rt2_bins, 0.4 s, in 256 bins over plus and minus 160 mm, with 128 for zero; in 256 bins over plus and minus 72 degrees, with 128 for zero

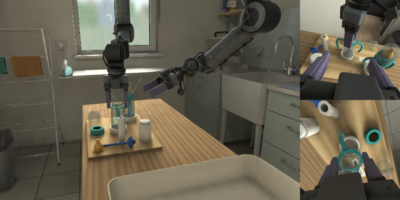R 283 -98 125, 0 -1 -100, 55 -84 1, 58. L 182 -8 175, 67 -60 -43, -67 -74 0, 94. Base. Camera 943 469 375, -82 -51 -26, -52 85 -1

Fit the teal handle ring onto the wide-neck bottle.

0 128 128 128 128 128 133 108 128 128 128 128 128 128 0 128 128 128
